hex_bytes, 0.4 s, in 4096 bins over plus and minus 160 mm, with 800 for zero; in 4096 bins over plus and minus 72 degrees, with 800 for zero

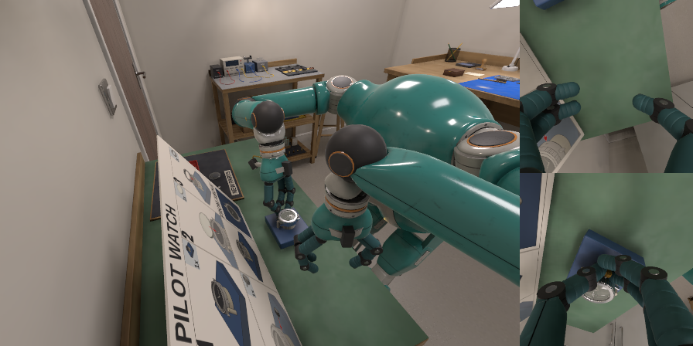R 30 433 453, 10 96 -25, 62 14 77, 0, tips 0 -8 145, 12 -1 143, -12 9 147. L 113 394 264, 1 100 0, 100 -1 -5, 56, tips 0 37 135, 12 -36 136, -12 -36 136. Base. Camera 479, -3 57 82, 100 5 0

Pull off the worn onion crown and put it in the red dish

85F82B7E9800800800FFF8007E281980081480880081680C8058048038008008008DA800800800800800800800800800800800800
